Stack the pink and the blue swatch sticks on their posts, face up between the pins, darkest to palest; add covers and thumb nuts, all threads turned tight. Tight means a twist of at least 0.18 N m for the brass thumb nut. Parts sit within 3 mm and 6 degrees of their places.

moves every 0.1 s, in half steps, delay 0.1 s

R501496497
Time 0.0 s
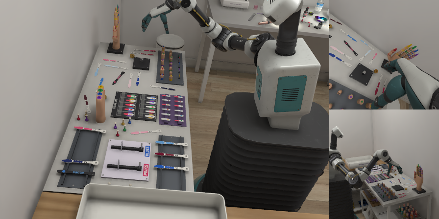C539 R506670616500600500400500504096t515488623i521606624m504606625r487607622l472604602e593671612

Rm500498500
Ri498500500m500481499r500489501l500498501
Ri496500500m500456485r500458494l502476507
R504496498i495500500m502445462r502437467l506446496
Rm502459456r503449447l507439468
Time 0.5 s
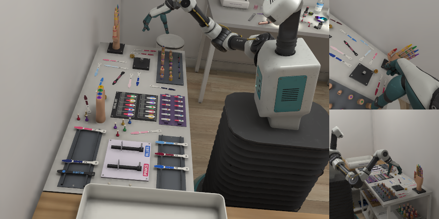C539 R506670616500600500400500504086t515488623i518605624m504572617r487577620l473589608e593671612

Ri498500500m502483469r502477457l505462455
Rm501496487l501489465
R501496497m500499494l500500486
Rt500501500i500499500m500500496r500501495l500501493
R502504490500502500500t500512501i500489501m500500497
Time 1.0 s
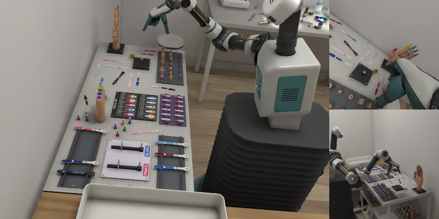C539 R506670616500600500400500504072t515488623i515605624m506544577r490539571l478538563e593671612

R504516480500504500500t500514501i500488501
R508534465500518500500t500513499i500485495
R511550456501536502500t500511493i500486488
R517562455501552502500t500513485i500487483
R524564461500560500500t501511485i501490488
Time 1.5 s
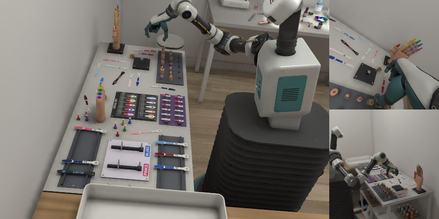C539 R508679609500600500402500521040t515507620i516582617m506544575r490540566l478539559e596676611

R533564472500564500500t501511489i501490494
R543564483500564500500t501514495i501490499
R548562496500558500500t501514498i501488500
R550556504501546497500t501509499i501490500
R539540504501530497500i501495500
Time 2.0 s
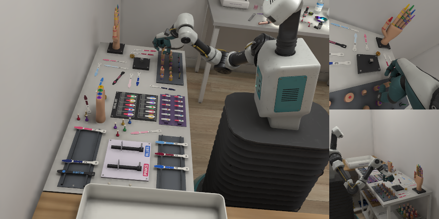C539 R517695605499600500427499568012t517528607i517566608m506544575r490540566l478539559e598696598

R521518502t500502500i500497500
Rt500497500i501497499
Rt500502498i501491496m500500498r500500498l501500499
R501496497500500500500t500502500i500499500m500500499r501500500l501500500
Rt501506498i501496498m500500499r500500499l500500499
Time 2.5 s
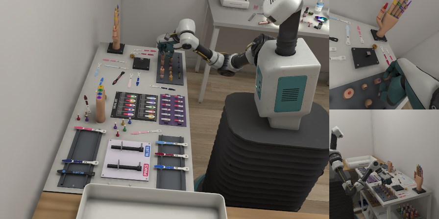C539 R521700605500600500433500574005t517530605i519557606m506544573r490540565l479539559e602699597

Rt500502501i499504502m500500501r500500501l500500501
hold
hold
R501494497
hold
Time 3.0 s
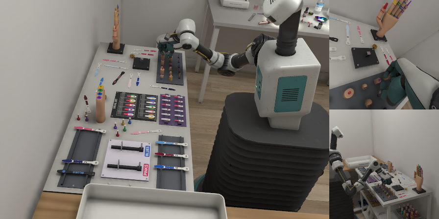C539 R521700605499600500433500575004t517533606i518561608m506544574r490540566l479539560e602699597

hold
hold
R501492497
R501482497e495492494
R501468497e496482486
R503456497501500502500e498470481
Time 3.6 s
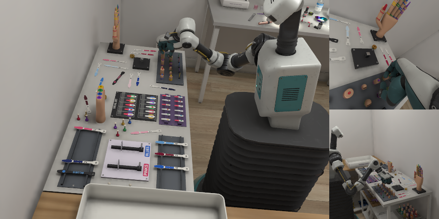C539 R521697605500600500433500575004t517533606i518561608m506544574r490540566l479539560e601698597

R503450497e498464481
R501444497e494460481
R501444497e493456484
R501448497e497458484
R502454499e500458485
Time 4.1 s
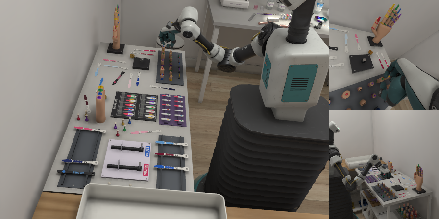C539 R521684605499600500433499575004t517533606i518561608m506544574r490540566l479539560e599689592

R501454497e500458485
R501452497e501456487
R501452497e501456487
R501452497e502454490
R501454497e502456490
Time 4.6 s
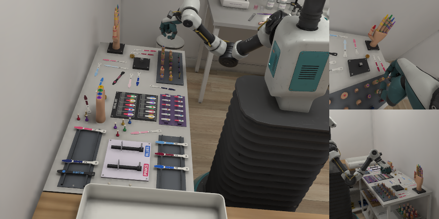C539 R521673605499600500433499575004t517533606i518561608m506544574r490540566l479539560e598678587

R501452497e500454491
R501454497e501454493
R501456497e504456494
R501456497e502454495
R502456499e502454495
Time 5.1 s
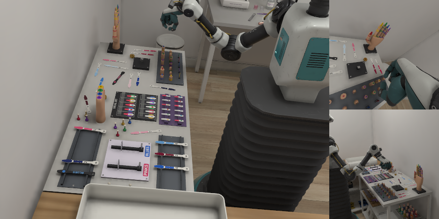C539 R521661605499600500433499575004t517533606i518561608m506544574r490540566l479539560e598667584

R502456499e503454497
R501456497e503456497
R503460497500500500500e505458496
R503468497e509460496
R501478497e510468498
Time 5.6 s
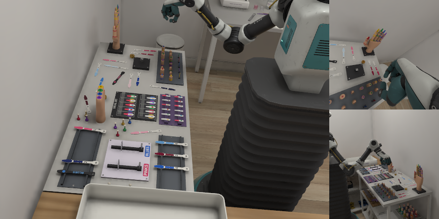C539 R521652605499600500434499575004t517533606i518561608m506544574r490540566l479539560e598656582

hold
hold
hold
R501494497500500500500
hold
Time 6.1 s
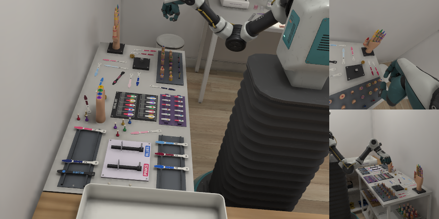C539 R521650605499600500434500575004t517533606i518561608m506544574r490540566l479539560e599653581

hold
B497501505
B490504518
B480508536
B471511552
R508490494 B465513562
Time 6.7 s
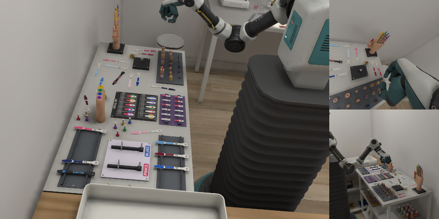C539 R518651598500600500430500571004t517533606i518561608m506544574r490540566l479539560e599653578

B463514567
B464514566
B468512559
B475509545
B485505528
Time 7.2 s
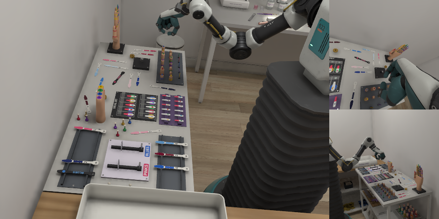C539 R517650561499600500415500553004t517533606i518561608m506544574r490540566l479539560e599653561

hold
hold
hold
hold
hold
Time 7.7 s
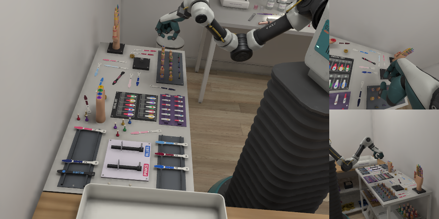C539 R517651555500600500413500549004t517533606i518561608m506544574r490540566l479539560e599653557

hold
hold
hold
hold
hold
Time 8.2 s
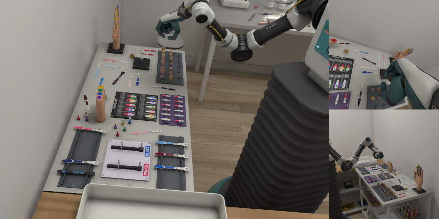C539 R517650554499600500413500549004t517533606i518561608m506544574r490540566l479539560e599653557

R504528498500516500500
R505564502500532500500
R508596503500552500500
R506604504503566501500
R508606503503572501500
